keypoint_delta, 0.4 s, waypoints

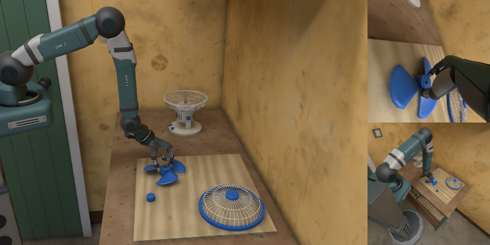R -69 735 1138, 15 96 -25, 86 0 51, 21, tips 15 22 124, 16 72 125, 6 44 66. Base. Camera 777, 0 43 90, 100 -1 0

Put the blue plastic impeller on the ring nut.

R500460500513500508487500492t501518496i502481495m500500498 B500500500
